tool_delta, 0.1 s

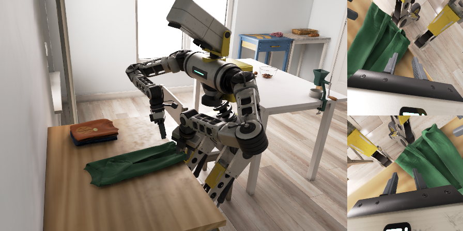R -26 657 1246, 23 95 -22, -3 -22 -97, 40. L 62 657 1080, -6 95 32, 84 22 -50, 39. Base. Camera 710, 1 41 91, 100 -3 0

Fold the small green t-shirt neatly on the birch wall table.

R499503503504497482500 L498496504496497518500 B500500500
